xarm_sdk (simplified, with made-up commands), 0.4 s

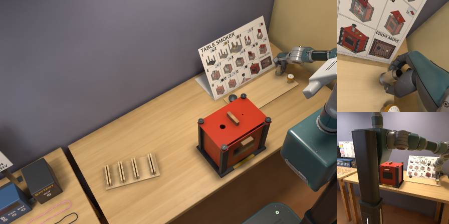R 606 -448 52, 1 1 -100, 91 -41 0, 36, tips 15 21 124, 23 73 125, 7 72 125, -10 40 66, -21 39 60. Base. Camera -213 666 1477, 53 -26 -81, -54 -84 -9
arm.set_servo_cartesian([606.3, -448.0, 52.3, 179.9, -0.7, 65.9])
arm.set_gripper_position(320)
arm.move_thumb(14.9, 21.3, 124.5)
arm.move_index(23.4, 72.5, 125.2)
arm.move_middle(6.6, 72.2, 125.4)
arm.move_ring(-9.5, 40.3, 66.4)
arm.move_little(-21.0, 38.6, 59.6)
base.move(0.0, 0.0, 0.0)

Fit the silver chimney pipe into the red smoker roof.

arm.set_servo_cartesian([606.3, -448.0, 52.2, 179.9, -0.7, 65.9])
arm.set_gripper_position(59)
arm.move_thumb(18.0, 51.3, 115.6)
arm.move_index(22.3, 55.5, 121.9)
arm.move_middle(5.6, 55.1, 120.5)
arm.move_ring(-9.5, 40.3, 63.4)
arm.move_little(-21.0, 39.1, 57.1)
base.move(0.0, 0.1, 0.0)
